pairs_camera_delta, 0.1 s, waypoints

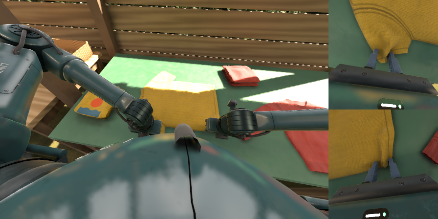R 220 89 499, 6 26 96, 99 13 -10, 30. L -65 110 486, 2 49 87, 99 13 -10, 30. Base. Head 9 54. Camera 473, 0 -58 -81

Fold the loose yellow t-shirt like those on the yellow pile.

R: position x=-7 y=+1 z=+3 rotation rx=+0.1 ry=+0.1 rz=+0.1 grip=-18 | L: position x=-1 y=+1 z=+2 rotation rx=-0.5 ry=-0.2 rz=-0.2 grip=-18 | base forward=+0 left=-1 turn_left=+0.0 | head pan=-0.1 tilt=-0.1
